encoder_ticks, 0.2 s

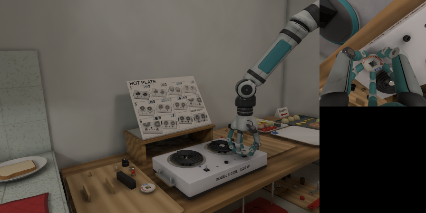R joints -46 26 115 0 39 46, 391 341 99, 0 0 -100, 100 1 0, 49, tips 0 -32 146, 31 -10 146, 19 26 147, -19 26 147, -30 -10 146. Torso joints 694. Base. Camera -168 1035 446, 86 -48 -18, -49 -87 -5
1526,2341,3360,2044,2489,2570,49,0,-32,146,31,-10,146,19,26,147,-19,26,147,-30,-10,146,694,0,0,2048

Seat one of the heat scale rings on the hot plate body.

1525,2345,3363,2044,2483,2574,34,0,-22,143,19,-6,142,11,16,142,-11,15,142,-17,-6,141,694,0,0,2048
